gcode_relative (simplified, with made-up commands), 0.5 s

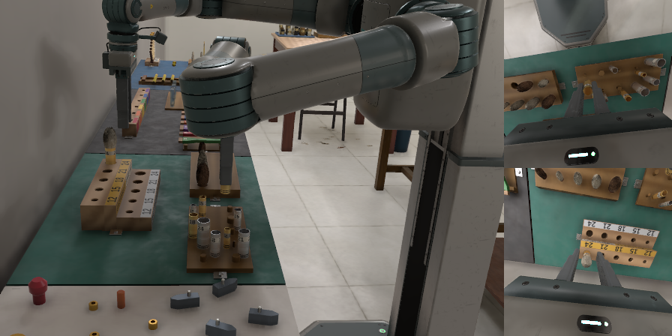R 667 -111 164, 1 0 -100, -1 100 0, 42. L 432 71 96, 0 -1 -100, -1 100 -1, 20. Base. Camera 489 1169 522, -10 -93 -34, -100 8 5

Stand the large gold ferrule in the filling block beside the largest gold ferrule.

T1 G91 G1 X-102.4 Y-2.6 Z-21.9
T2 G91 G1 X116.2 Y-5.4 Z13.4 A0.0 B0.0 C0.0 S0.5
